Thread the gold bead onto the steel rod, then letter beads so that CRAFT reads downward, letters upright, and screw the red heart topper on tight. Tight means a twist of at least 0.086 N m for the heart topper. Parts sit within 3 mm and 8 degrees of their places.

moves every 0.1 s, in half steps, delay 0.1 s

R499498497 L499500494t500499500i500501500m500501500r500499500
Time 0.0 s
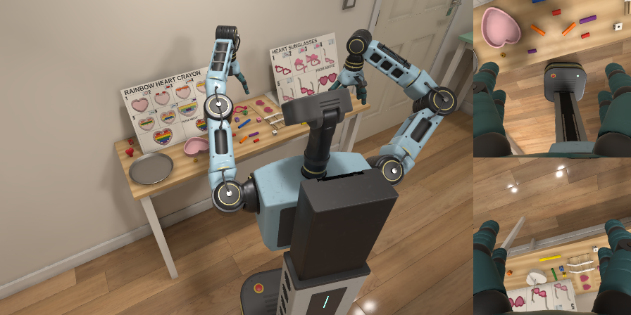C542 R597657495500600500402500479112t519434631i519566631m481566631r481434631e653637456 L490657519500600500598500521112t519566631i519434631m481434631r481566631e483635450

L490510493504502501500t500488500i500512500m500512500r500488500
L480524487512506501500
L467538481518510498500t500489500i500511500m500511500r500489500
L462544474521512497500t500489500i500511500m500511500r500489500
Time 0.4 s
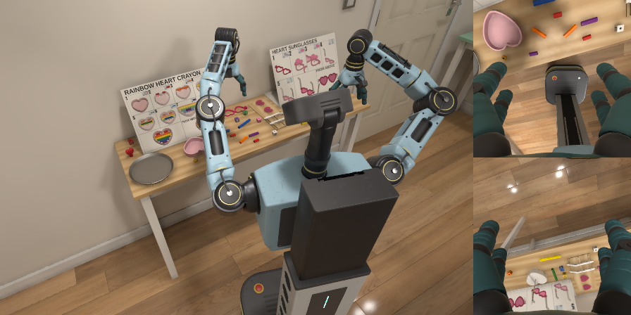C542 R598657495500600500402500479112t519434631i519566631m481566631r481434631e653637456 L488659519499600503598500519095t519555631i519444631m481444631r481556631e477635449

L453556469527516496500t500489500i500511500m500511500r500489500
L447570465534518496500t500489500i500511500m500511500r500489500
R499500497 L437582461538522497500t500489500i500511500m500511500r500489500
L432586457539524495500t500489500i500511500m500511500r500489500
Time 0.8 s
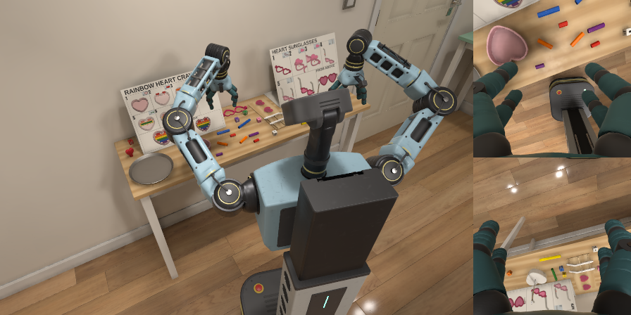C542 R597657495500600500402500479112t519434631i519566631m481566631r481434631e653637456 L481669515501598520599497510070t519542631i519456631m481456631r481544631e453640440

L430588458541524496500t500489500i500511500m500511500r500489500
L431588456541524496500t500488500i500512500m500512500r500488500
L431588456541524496500t500489500i500512500m500512500r500488500
L432588457541524496500t500494500i500511500m500511500r500489500
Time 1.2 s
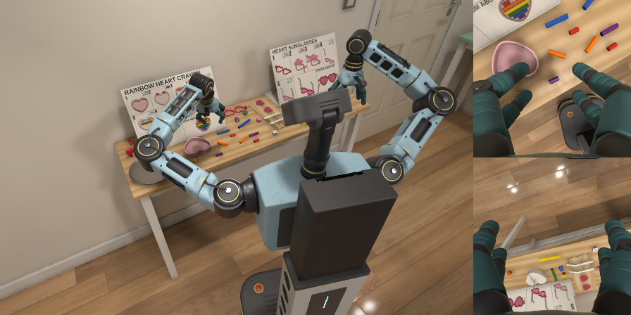C542 R597657495500600500402500479112t519434631i519566631m481566631r481434631e653637456 L469683509507590542600495495042t519528632i519469632m481469632r481531632e433652423

L432590457541524496500t500496499i500506499m500506499r500494499
L432590457540524498500t500494498i500508498m500508498r500492498
L436584460540524498500t500499500i500502500m500502500r500498500
L442576464540524498500
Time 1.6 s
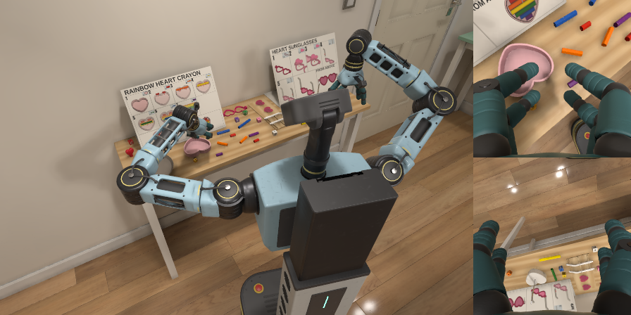C542 R597657495500600500402500479112t519434631i519566631m481566631r481434631e653637456 L458698503515578561598496480025t519520630i519479631m481479631r481521631e424663401

L451568470534518499500
L457562474526512498500i500499500m500499500
L470562480516506498500
L480564487
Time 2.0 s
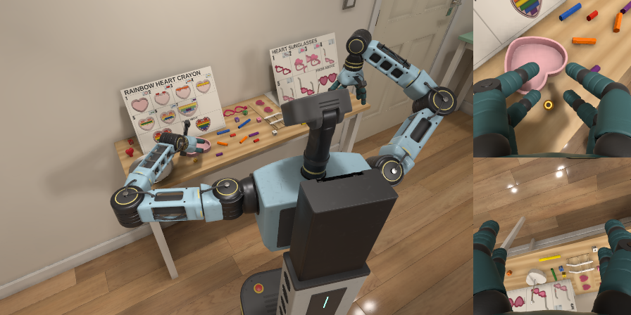C542 R597656495500600500402500479112t519434631i519566631m481566631r481434631e652637456 L450709498523566572595500470028t519522631i519478631m481478631r481522631e423668384

L490550493
L495528497
hold
hold
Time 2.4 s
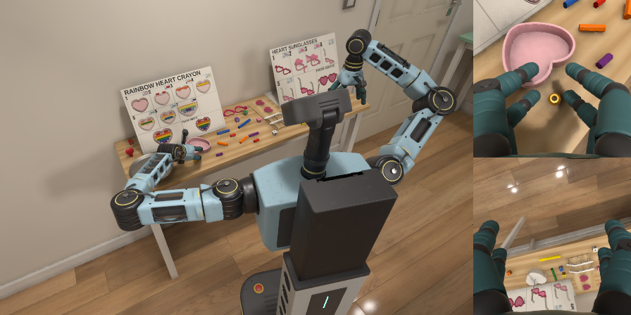C542 R597657495500600500402500479112t519434631i519566631m481566631r481434631e652637456 L448717497524564573595500469028t519522631i519478631m481478631r481522631e423669382

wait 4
L504498498
hold
hold
L501498498
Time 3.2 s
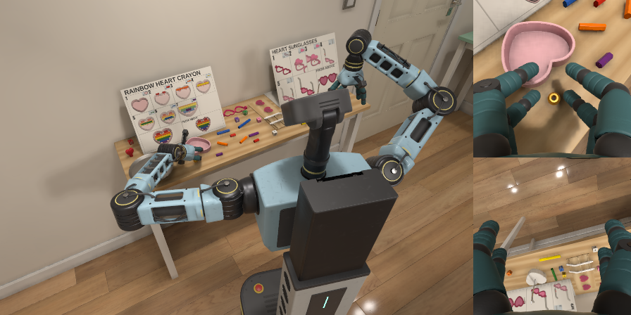C542 R597657495500600500402500479112t519434631i519566631m481566631r481434631e652637456 L448717497524564573595500469028t519522631i519478631m481478631r481522631e423669382

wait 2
L503514499
L507528500
L507538500
L506534499
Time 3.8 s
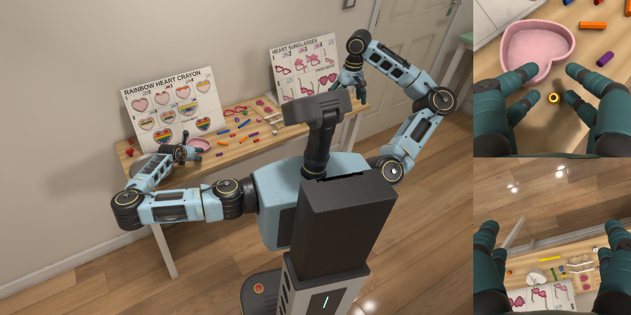C542 R597657495500600500402500479112t519434631i519566631m481566631r481434631e652637456 L448719497524564573595500469028t519522631i519478631m481478631r481522631e423669383

L501522498
hold
hold
Lt500495500i500505500m500505500r500494500
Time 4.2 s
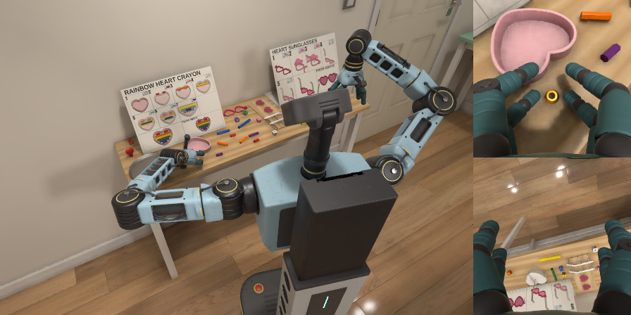C542 R597657495500600500402500479112t519434631i519566631m481566631r481434631e652637456 L449724497524564573595500469028t519522631i519478631m481478631r481522631e423669384

hold
Lt500494500i500505500m500505500r500494500
Lt500499500i500501500m500501500r500498500
Lt500492497i500512496m500512496r500487495
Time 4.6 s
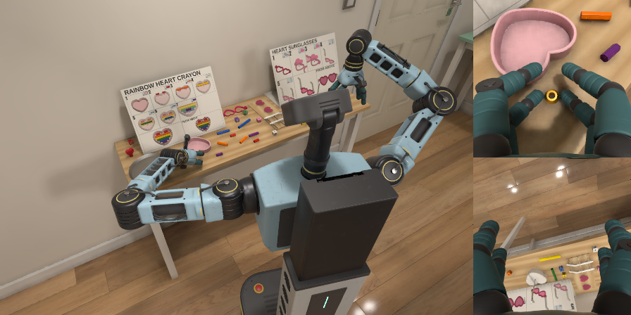C542 R597657495500600500402500479112t519434631i519566631m481566631r481434631e652637456 L449724497524564573595500469018t519516631i519483631m481482631r481517632e423669384

Lt500484493i500524489m500524489r500475488
Lt500480490i500530484m500531483r500468482
Lt500488494i500519490m500527486r500472485
Lt500508504i500489505m500500501r500501501
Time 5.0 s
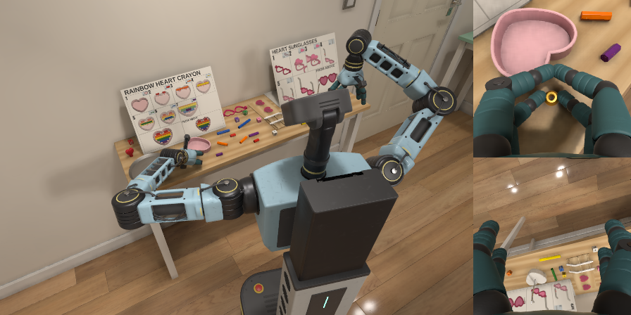C542 R597657495500600500402500479112t519434631i519566631m481566631r481434631e652637456 L449724497524564573595500469000t519507627i519496626m481485630r481514630e423669384

Li500489505
hold
hold
Lm500503500
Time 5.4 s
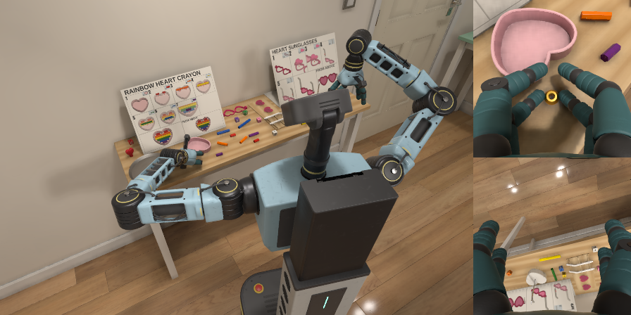C542 R597657495500600500402500479112t519434631i519566631m481566631r481434631e652637456 L449724497524564573595500469011t519514631i519487631m481484631r481516632e423669384

L503486499
L504458501r500498500
L520436506m500503499
L545428516m500504499r500497499
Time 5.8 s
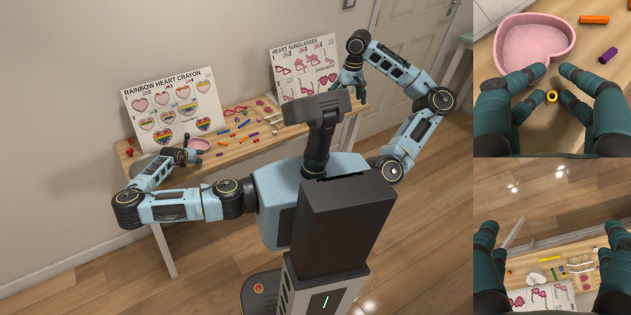C542 R597657495500600500402500479112t519434631i519566631m481566631r481434631e652637456 L449720498524564573595500469013t519515631i519486631m481484632r481517632e423669384

L574434525500498500500
L599438535500496500500r500496498
Re500500500 L612442541e500488579
L618442543502496501500
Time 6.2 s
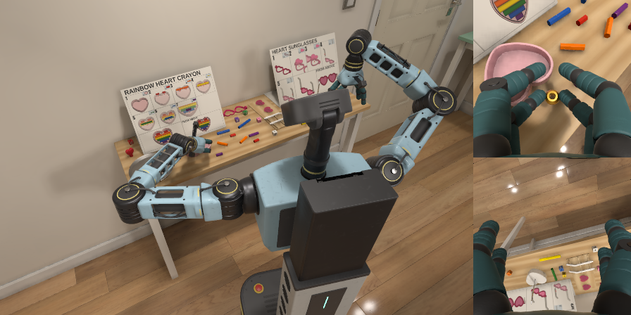C542 R597657495500600500402500479112t519434631i519566631m481566631r481434631e652637456 L461710502523565573596500470013t519515631i519485631m481485632r481516632e423668388

L621442542502496501500r500495499
L621444542500494500500m500504498
L621444542
L621444542500496500500r500495498
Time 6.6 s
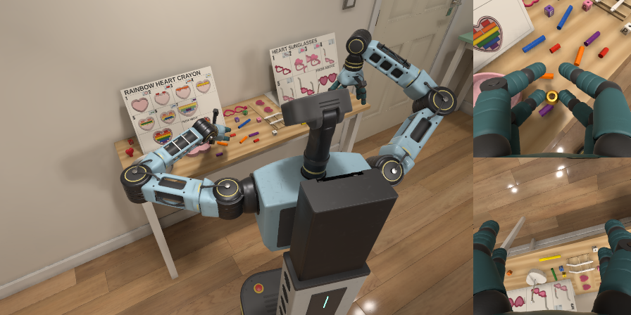C542 R597657495500600500402500479112t519434631i519566631m481566631r481434631e652637456 L481700509521565573596500473013t519515631i519485631m481485632r481516632e424666404

L621444542503496499500m500505498e548468611
L621442542503496499500
L621444542503496499500r500495498
L622442540500496500500
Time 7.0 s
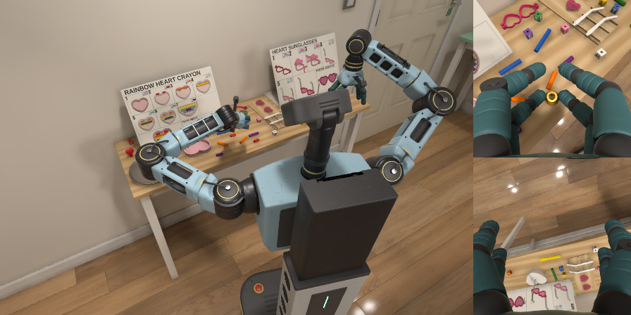C542 R597657495500600500402500479112t519434631i519566631m481566631r481434631e652637456 L501691517519564574597500475013t519515631i519485631m481485631r481516631e432661423

L620444539500496500500r500494498
L620444539500494500500
L619444541
L619442541503496499500m500505498
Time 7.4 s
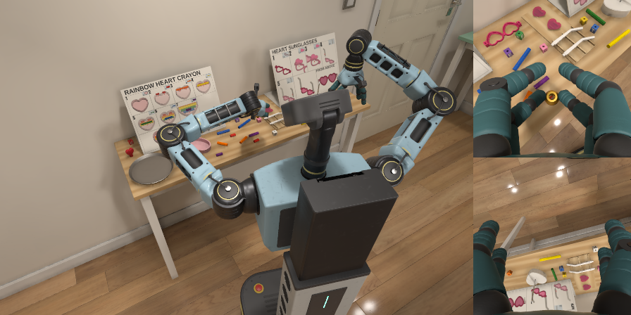C542 R597657495500600500402500479112t519434631i519566631m481566631r481434631e652637456 L521682524517565574598500478013t519515631i519485631m481485631r481515631e446655440

L619444541503496499500
L619444541503496499500
L598454534503496499500r500493498
L562470519m500506499
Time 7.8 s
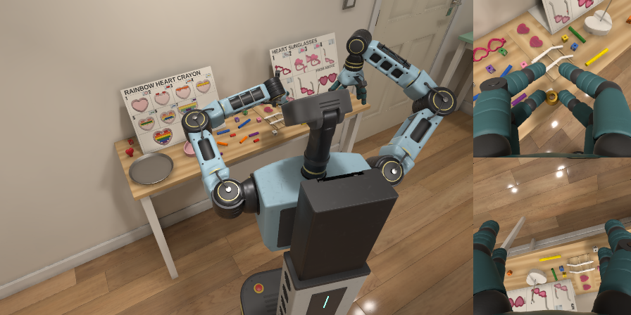C542 R597657495500600500402500479112t519434631i519566631m481566631r481434631e652637456 L541673531515565575598500481013t519515631i519485631m481485631r481515631e465650451

hold
hold
Lm500506498
hold
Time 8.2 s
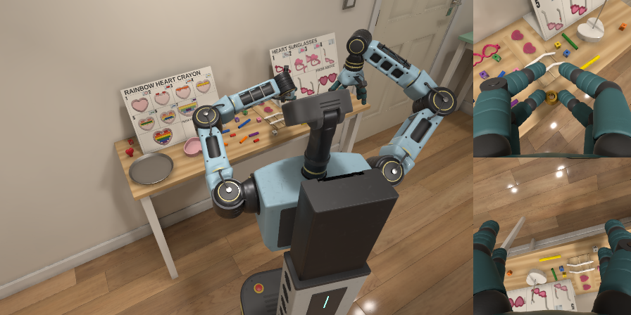C542 R597657495500600500402500479112t519434631i519566631m481566631r481434631e652637456 L546670533514564575598500482013t519515631i519485631m481485632r481515631e474648453

hold
Lm500506498
L497498498
L494498498
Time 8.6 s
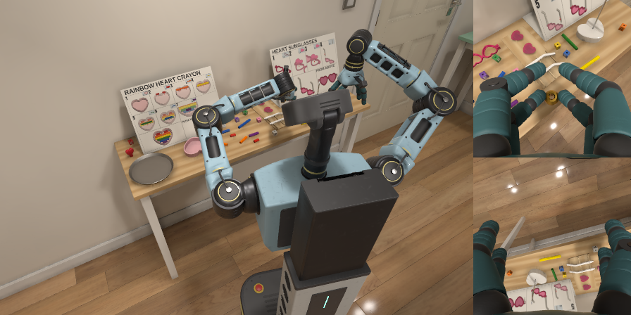C542 R597657495500600500402500479112t519434631i519566631m481566631r481434631e652637456 L546671533514564575598500481013t519515631i519485631m481485631r481515631e473648453

Lm500507497
hold
Lr500493497
Lr500492497
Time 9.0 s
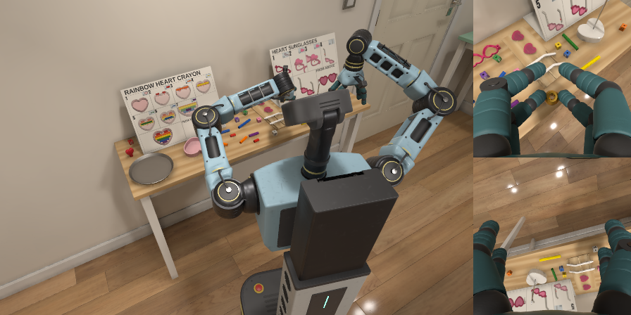C542 R597657495500600500402500479112t519434631i519566631m481566631r481434631e652637456 L546670533514564575598500481013t519515631i519485631m481485631r481515631e473648453

hold
hold
hold
B505496499
B513488497
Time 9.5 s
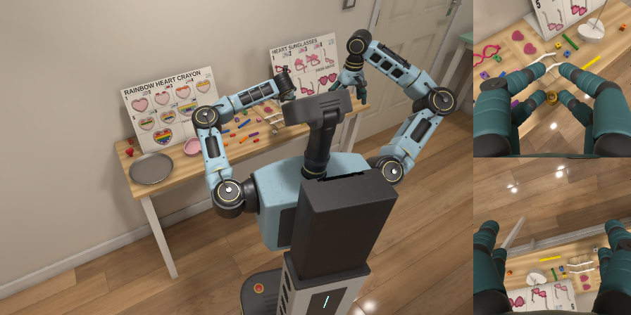C542 R597657495500600500402500479112t519434631i519566631m481566631r481434631e652637456 L546670533514564575598500481013t519515631i519485631m481485631r481515631e473648453

B522478494
Lm500507498 B530470492
B537463490
Lr500492497 B542458488
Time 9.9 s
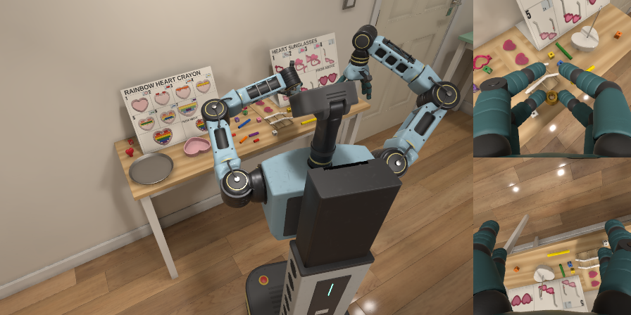C542 R606657506500600500402500481112t519434631i519566631m481566631r481434631e659637464 L556670545516564575598500480013t519515631i519485631m481485631r481515631e480648464

B545455487
L501498496 B547453487
B548453487
B546455488
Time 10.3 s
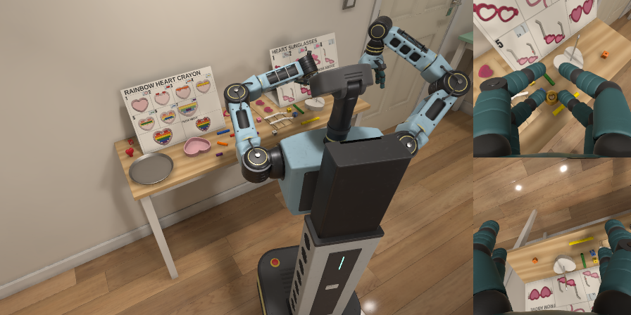C542 R626657526500600500401500485112t519434631i519566631m481566631r481434631e677637482 L577671568518564575597500476013t519515631i519485631m481485631r481515631e497648488

B542459489
B536464490
Lm500508498 B529471492
Lr500491498 B521479494
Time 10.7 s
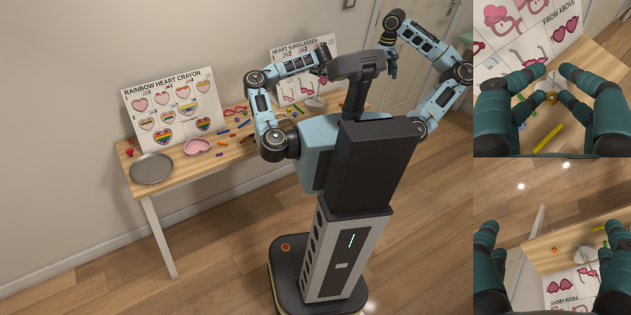C542 R644657544500600500401500488112t519434631i519566631m481566631r481434631e693637498 L596671587521564574596500473013t519515631i519485631m481485631r481515631e514648511

Lm500508497 B512488497
hold
hold
Lr500491496
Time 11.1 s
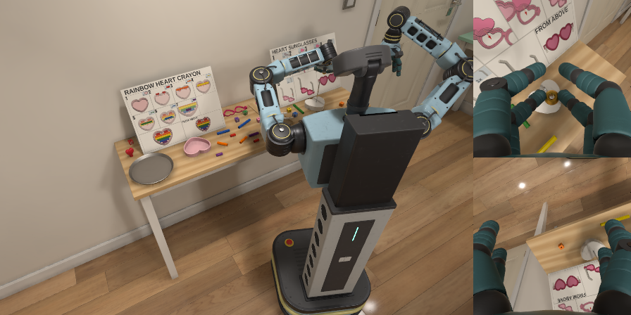C542 R648657548500600500401500489112t519434631i519566631m481566631r481434631e699637504 L600671591521564574596500472013t519515631i519485631m481485631r481515632e520648518

hold
hold
hold
hold
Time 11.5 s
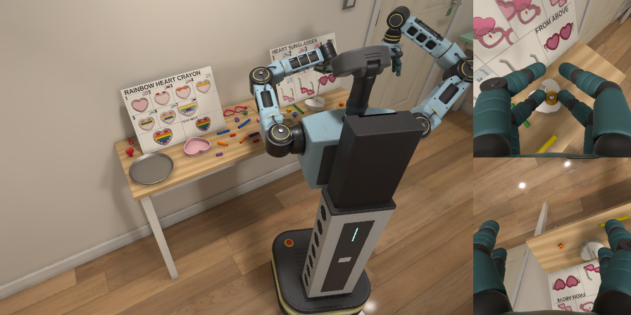C542 R648657548500600500401500489112t519434631i519566631m481566631r481434631e699637504 L600671591521564574596500472013t519515631i519485631m481485631r481514631e520648518

hold
Lm500509497
hold
hold
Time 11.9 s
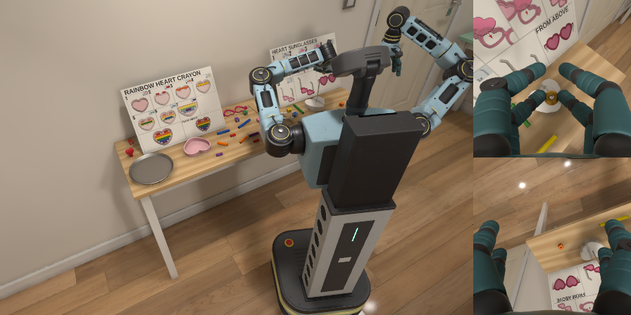C542 R648657548500600500401500489112t519434631i519566631m481566631r481434631e699637504 L600670591521564574596500472013t519515631i519485631m481485631r481514631e520648518

Lr500492496
L497504501
L489528512
L483556522
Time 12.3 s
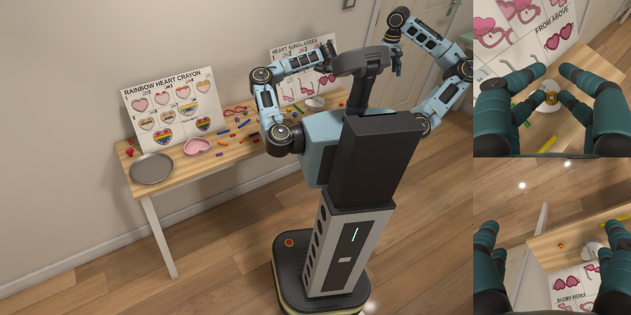C542 R648657548500600500401500489112t519434631i519566631m481566631r481434631e699637504 L600671591521564574596500472013t519515631i519485631m481485631r481515631e520648518

L481566521
L487560513
L493536503r500492497
L496518499
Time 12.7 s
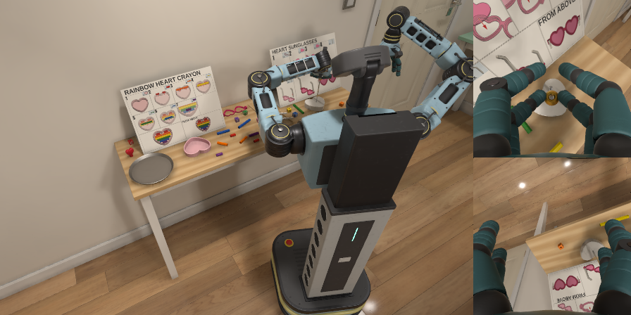C542 R648657548500600500401500489112t519434631i519566631m481566631r481434631e699637504 L598681595521564574596500472013t519515631i519485631m481485631r481515630e519652519

Lr500491498
hold
hold
hold
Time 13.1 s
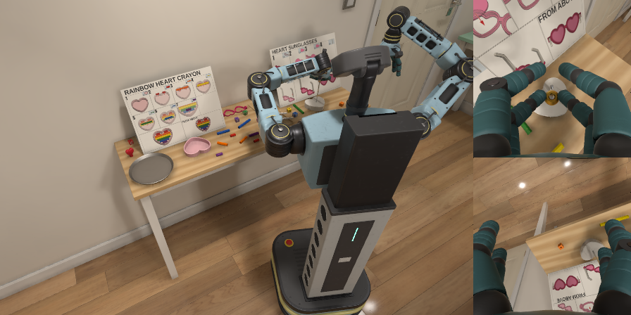C542 R648657548500600500401500489112t519434631i519566631m481566631r481434631e699637504 L598682595521564574596500472013t519515631i519485631m481485631r481515631e518654519

hold
L502502511
L506508523
L507514529
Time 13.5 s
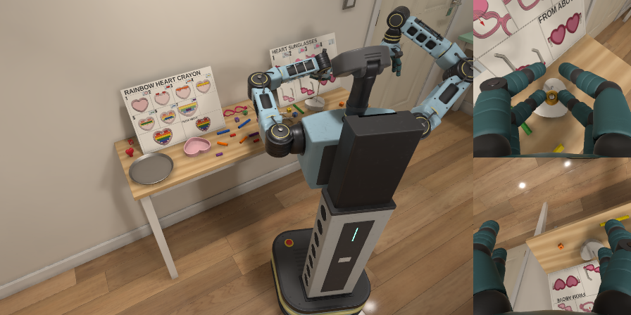C542 R648657548500600500401500489112t519434631i519566631m481566631r481434631e699637504 L598683596521564574596500472013t519515631i519485631m481485631r481515631e518654519

L506516523
L501516513
L499520504r500491496
L498542499
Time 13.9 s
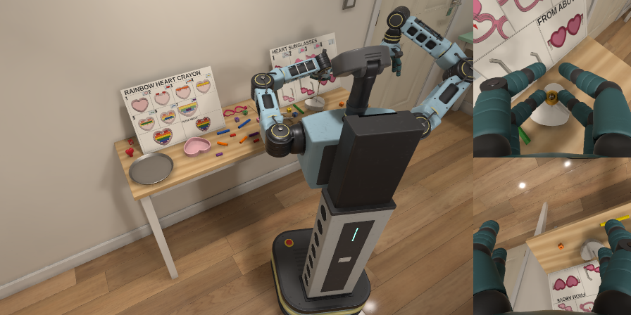C542 R648657548500600500401500489112t519434631i519566631m481566631r481434631e699637504 L599686600521564574596500472013t519515631i519485631m481485631r481515631e522655520

L499564497m500509496
L499584497
L499590497
L498592496m500509497
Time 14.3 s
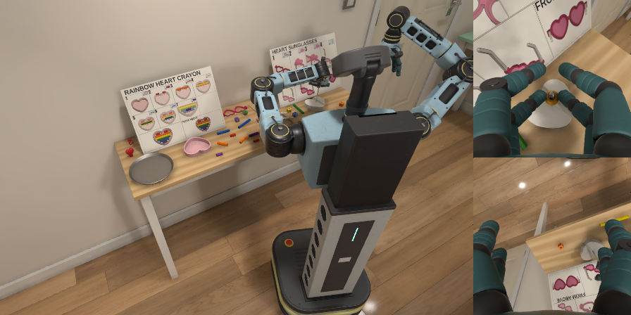C542 R648657548500600500401500489112t519434631i519566631m481566631r481434631e699637504 L599696600521564574596500472013t519515631i519485631m481486631r481515631e521659521

L498590496
L498582496
L498570496
L499548497
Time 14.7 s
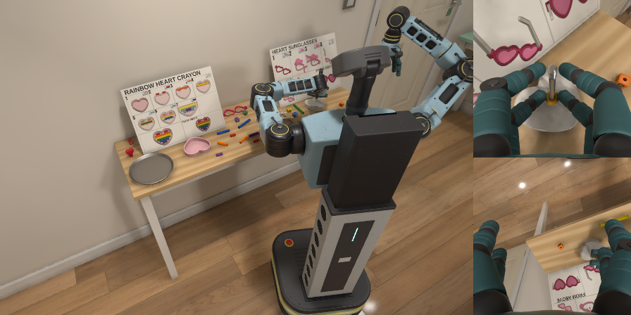C542 R648657548500600500401500489112t519434631i519566631m481566631r481434631e699637504 L599711600521564574596500472013t519515631i519485631m481485631r481515631e521666521

L498526499t500506500i500494500m500503498r500497497
L498510499t500507500i500492500m500500498r500500498
Lt500506500m500499498r500501498
Lm500498499r500502499
